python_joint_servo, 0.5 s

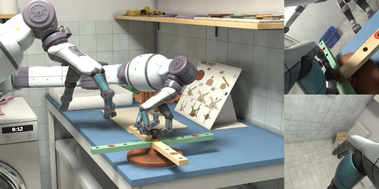R joints 135 84 -66 104 72 -96 43, 640 -610 290, 0 0 -100, 87 -49 0, 119, tips 21 -14 152, 30 130 154, 6 130 155. L joints 127 -1 -79 42 122 -105 -119, 819 -167 94, 7 -25 -97, 97 26 0, 16, tips 25 -32 133, 26 -82 135, 9 -55 79. Torso joints 287. Camera 795 -1773 547, -1 98 -19, 100 1 -1
right.servo_j([2.363, 1.473, -1.149, 1.820, 1.253, -1.682, 0.743])
right.gripper.move(0.119)
right.move_thumb(0.021, -0.014, 0.152)
right.move_index(0.030, 0.130, 0.154)
right.move_middle(0.006, 0.130, 0.155)
left.servo_j([2.212, -0.016, -1.380, 0.735, 2.132, -1.827, -2.080])
left.gripper.move(0.016)
left.move_thumb(0.025, -0.032, 0.133)
left.move_index(0.026, -0.082, 0.135)
left.move_middle(0.009, -0.055, 0.079)
torso.move(0.287)

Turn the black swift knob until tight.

left.servo_j([2.214, -0.019, -1.384, 0.733, 2.125, -1.831, -2.078])
left.gripper.move(0.020)
left.move_thumb(0.025, -0.029, 0.133)
left.move_index(0.026, -0.085, 0.136)
